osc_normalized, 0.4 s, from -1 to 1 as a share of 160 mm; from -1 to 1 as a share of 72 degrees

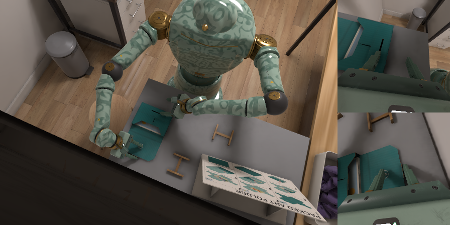R 700 -197 19, 0 63 -77, 98 -13 -11, 50. L 454 -122 40, -7 -73 -68, -99 12 -4, 70. Base. Camera 850 -17 1075, -33 -8 -94, -26 97 1

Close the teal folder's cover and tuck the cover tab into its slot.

[-0.027, 0.010, 0.009, -0.007, -0.001, -0.004, 0.08, 0.000, 0.000, 0.000, 0.000, 0.000, 0.000, -0.27, 0.000, 0.000, 0.000]
